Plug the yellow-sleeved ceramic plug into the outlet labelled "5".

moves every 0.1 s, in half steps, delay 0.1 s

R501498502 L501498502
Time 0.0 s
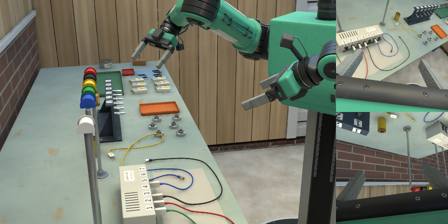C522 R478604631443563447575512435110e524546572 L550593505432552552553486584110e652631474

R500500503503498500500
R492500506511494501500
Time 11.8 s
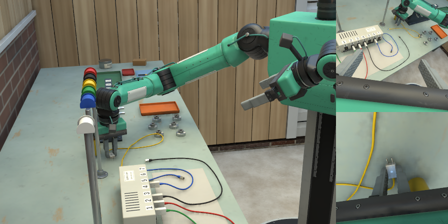C522 R446678597497600506410500457017e494634674 L550593505432552552553486584110e652631475

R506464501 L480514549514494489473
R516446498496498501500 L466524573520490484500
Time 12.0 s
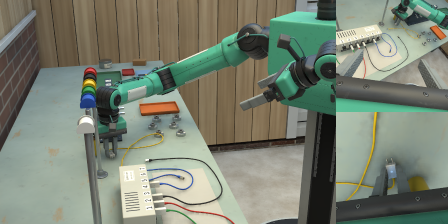C522 R446676597497600506410500457017e494633674 L549594508433552553552482584098e651632475

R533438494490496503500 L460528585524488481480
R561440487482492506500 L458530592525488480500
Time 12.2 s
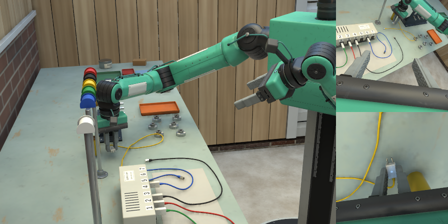C522 R448671597497600504410499457017e493632675 L544597516434552554547472584073e648633476

R584446484475490507500 L459530593527488479487
R598450481472488507500 L459530593527488479500e447528539
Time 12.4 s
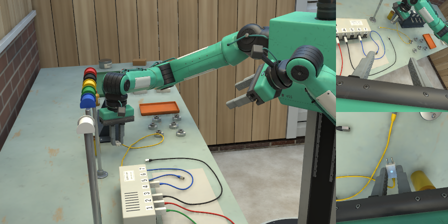C522 R455665595494600497411493454018e494630679 L540600526436552556541461583056e643635479

R596450480471488505500 L461532592527486479489
R594446480471490502500 L461532592527486479500
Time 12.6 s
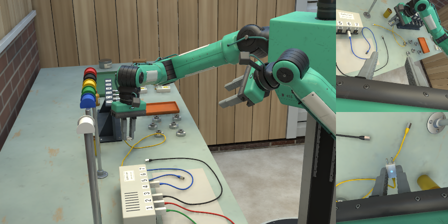C522 R467658593491598484414484451017e497626689 L534604538437551559531448579043e634639485

R594442480474490500500e513488533 L462534591527486479492
R592436478476492499500 L464534590527486479500
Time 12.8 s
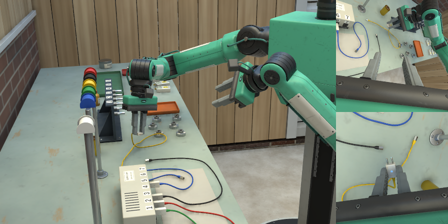C522 R474654591491597476416480450017e498624691 L531607545438551560525440576035e632640487

R589434478478492497500 L464534590527486479492
R588432479479492496500 L465534591525486480500
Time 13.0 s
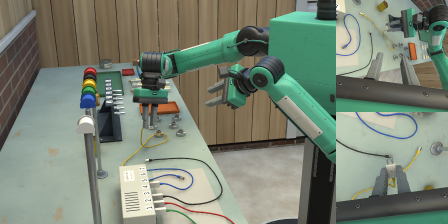C522 R483647589492594468417476450017e499623694 L527611555439550562516431571027e627643492

R586432480479492496500 L468534589524486479496
R586430480479494496500 L473528575521488481500
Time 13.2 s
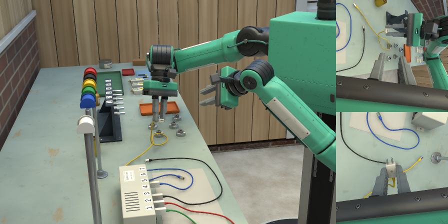C522 R492640587494592461418473449017e499622695 L523614564440549563507424565023e623646498

R585430479481494495500e492512481 L479520557517492486500
R574438480483494495500e490514477 L489512531
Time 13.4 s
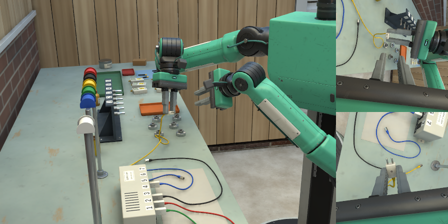C522 R501633585496589455419470450017e499622695 L520617572441548564499420559023e619648503

R557452485488496497500e491510479 L497504510503498498500
R534472491492498499500
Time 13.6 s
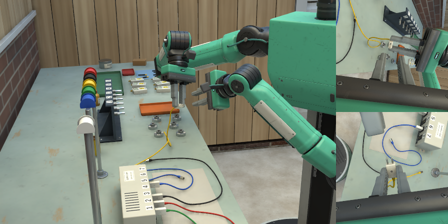C522 R508628583498587450419469450017e498623692 L518619574441547565497418557023e618649506

hold
L504498502
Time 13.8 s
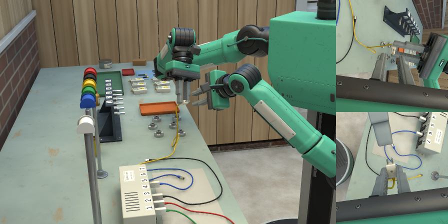C522 R511625583498585448420468450017e498624691 L518618574441547565497418557023e617649506

hold
hold
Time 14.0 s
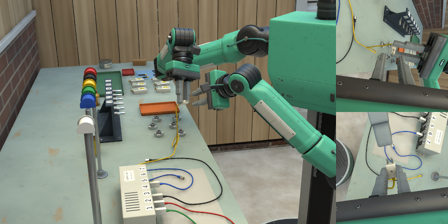C522 R510625583498585448420468450017e498624691 L518619574441548565497418557023e617649506

hold
L504496499
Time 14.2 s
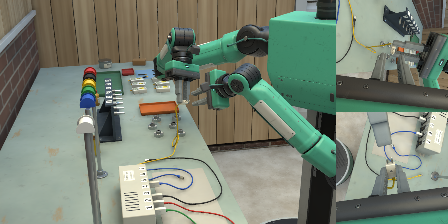C522 R510625583498585448420468450017e498624691 L519618574441547565497418557023e617649506

L507496499
hold
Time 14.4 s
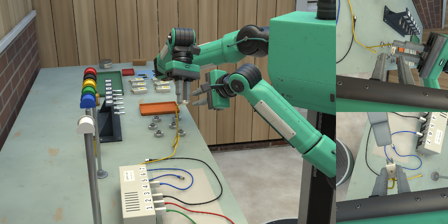C522 R510625583498585448420468450017e498624691 L519618574441547565497418557023e617649506

hold
hold
